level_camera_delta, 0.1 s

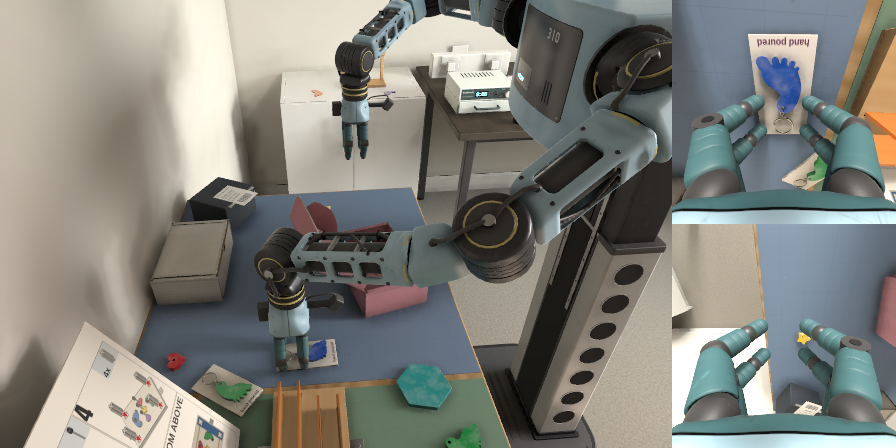R 34 539 1057, 0 100 0, 7 0 -100, 32, tips 19 -24 131, 19 24 131, -19 24 131, -19 -24 131. L -92 674 542, 0 100 0, 11 0 -99, 38, tips 18 26 131, 19 -28 131, -19 -28 130, -19 26 130. Base. Camera 690, -1 59 81, 100 2 0

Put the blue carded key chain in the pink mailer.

R499500500500500500501t500501500i500500500m500500500r500500500 L499489500500500500485t500492498i500510498m500510498r500491498 B500500500
